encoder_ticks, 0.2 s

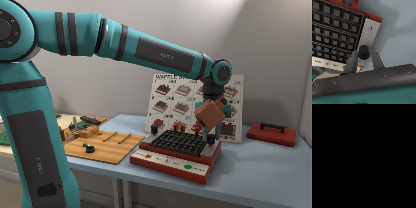R joints 59 -11 117 0 74 111, 308 -405 89, 0 0 -100, 17 -99 0, 33. Camera -349 -310 368, 96 14 -24, 14 -99 -2
2716,1927,3379,2049,2888,3316,33

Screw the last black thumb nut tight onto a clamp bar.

2714,1927,3379,2046,2888,2891,33
